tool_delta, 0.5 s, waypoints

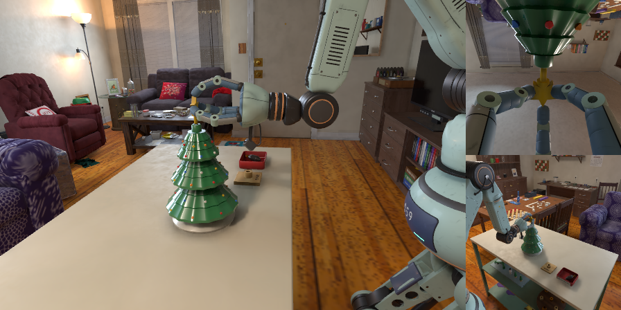R -76 97 604, -100 -6 6, -3 -47 -88, 25, tips 0 -21 146, 17 10 147, -18 10 147. Base. Camera 1176, -1 34 94, 100 3 0

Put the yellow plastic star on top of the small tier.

R513493499500500500486t500509496i490495495m511493495 B500500500
